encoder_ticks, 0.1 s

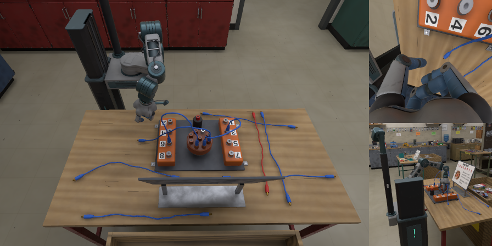R joints 20 62 33 84 38 73 7, 176 -435 162, -21 20 -96, -57 -82 -5, 23, tips 0 -26 157, -15 0 130, 0 16 157, 23 0 97. Torso joints 571. Base. Camera 365 -1137 990, 2 62 -78, 100 -3 0
2270,2757,2423,3006,2482,2878,2129,23,0,-26,157,-15,0,130,0,16,157,23,0,97,571,0,0,2048

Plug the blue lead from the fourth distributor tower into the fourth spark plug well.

2331,2666,2414,3046,2503,2854,1941,23,0,-26,157,-17,0,127,0,16,157,23,0,99,571,0,0,2048
